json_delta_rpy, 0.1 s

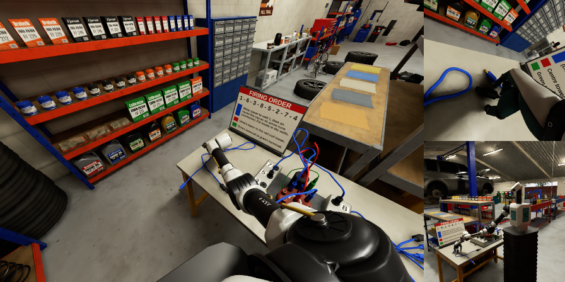R 609 -419 21, -4 -8 -100, 92 -39 -1, 29, tips 15 16 125, 15 78 125, 7 43 72, -10 41 63, -22 40 57. Base. Head -30 42. Camera 66 -46 725, 64 -37 -67, -50 -87 0

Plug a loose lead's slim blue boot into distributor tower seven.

{"arm": {"grip": 0.30, "ring": {"ring_x": 0.0, "ring_y": 0.1, "ring_z": 1.6}}}
